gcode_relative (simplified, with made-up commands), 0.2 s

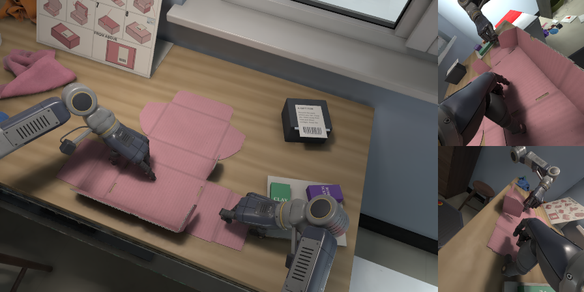R 451 -208 18, 0 21 -98, -3 98 21, 29, tips 16 17 107, 16 77 107, 6 44 74, -10 40 66, -22 39 60. L 486 103 13, 1 -1 -100, -2 100 -1, 71, tips 15 12 122, 15 -103 124, 6 -44 74, -10 -40 66, -21 -39 60. Base. Camera 122 -223 807, 55 16 -82, 38 -92 8

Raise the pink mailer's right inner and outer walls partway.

T1 G91 G1 X-1.2 Y-0.7 Z-7.3 A0.9 B0.1 C0.0 S29.0
T2 G91 G1 X0.0 Y0.0 Z0.0 A0.0 B0.0 C0.0 S56.1
